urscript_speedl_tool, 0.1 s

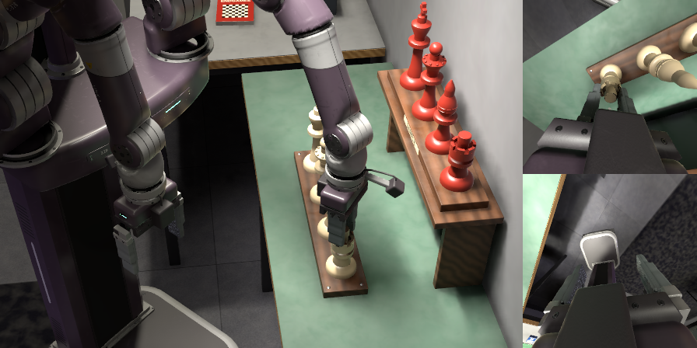R -198 961 909, 0 100 0, -64 0 -77, 94. L 124 1041 1017, 0 100 0, 50 0 86, 34. Base. Camera 1163, -1 66 75, 100 2 0

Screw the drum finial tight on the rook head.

speedl(in_tool([0.000, 0.000, 0.000, 0.00, 0.00, 0.00]), a=5) # right
rq_move(0) # right
speedl(in_tool([-0.001, 0.006, 0.000, -0.01, 0.01, -0.16]), a=5) # left
rq_move(164) # left
set_base([0.000, 0.000, 0.00])
